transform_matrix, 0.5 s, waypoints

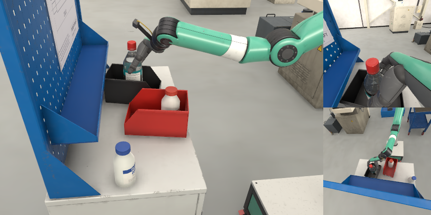R 881 -275 162, 53 -15 -83, -29 -96 -1, 93, tips 21 1 153, 30 114 155, 5 115 155. Camera 905 718 631, -11 -82 -57, -99 12 2
matrix: 0.796 -0.288 0.532 0.881 -0.244 -0.958 -0.154 -0.275 0.554 -0.007 -0.832 0.162; gripper: 0.093; thumb: 0.021 0.001 0.153; index: 0.030 0.114 0.155; middle: 0.005 0.115 0.155

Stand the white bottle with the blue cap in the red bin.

matrix: 0.783 -0.359 0.509 0.834 -0.304 -0.934 -0.190 -0.211 0.543 -0.006 -0.840 0.204; gripper: 0.070; thumb: 0.021 0.013 0.153; index: 0.030 0.102 0.155; middle: 0.005 0.102 0.155
